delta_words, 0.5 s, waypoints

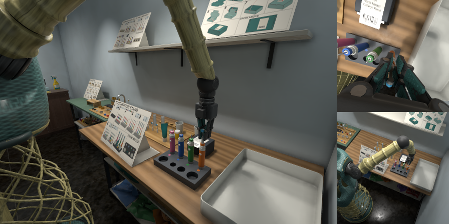R 156 329 640, 0 100 0, 73 0 -68, 11. Base. Camera 1335, -1 32 95, 100 2 0

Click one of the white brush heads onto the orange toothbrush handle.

R up 5 tipaway 0 close 11 B500500500
